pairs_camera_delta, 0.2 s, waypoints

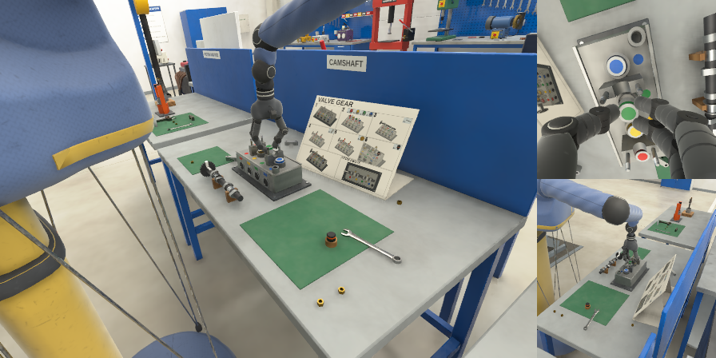R 3 -128 1064, 7 83 55, -97 19 -16, 18, tips 0 -21 176, 15 20 178, -15 19 178. Camera 539, -10 -88 -47

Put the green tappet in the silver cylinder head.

position x=+1 y=+8 z=+5 rotation rx=-0.5 ry=-0.2 rz=+0.5 grip=-15 thumb thumb_x=+0 thumb_y=+20 thumb_z=-9 index index_x=+0 index_y=-16 index_z=-6 middle middle_x=+0 middle_y=-17 middle_z=-7
